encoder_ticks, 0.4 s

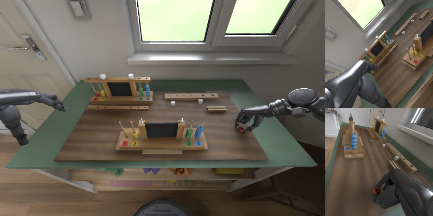R joints 100 73 -104 82 135 -65 -49, 467 -373 28, -27 23 -93, 64 77 0, 11, tips 15 28 124, 15 64 126, 7 43 74, -10 40 65, -21 39 60. L joints 112 94 -69 133 97 -82 27, 355 332 223, 0 0 -100, -97 26 0, 96, tips 15 12 123, 21 -106 124, 4 -106 125, -13 -107 122, -28 -104 102. Torso joints 185. Base. Head 0 37. Camera 158 0 488, 69 0 -72, 0 -100 0
3187,2879,862,2980,3581,1308,1486,11,15,28,124,15,64,126,7,43,74,-10,40,65,-21,39,60,3326,3112,1264,3561,3147,1112,2357,96,15,12,123,21,-106,124,4,-106,125,-13,-107,122,-28,-104,102,185,0,0,2048,2047,2470

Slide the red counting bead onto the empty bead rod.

3251,2882,826,2994,3585,1287,1505,0,16,37,122,16,56,123,7,43,69,-10,40,62,-20,40,56,3329,3111,1268,3560,3150,1109,2357,96,15,12,123,21,-106,124,4,-106,125,-13,-107,122,-28,-104,102,184,0,0,2048,2047,2470
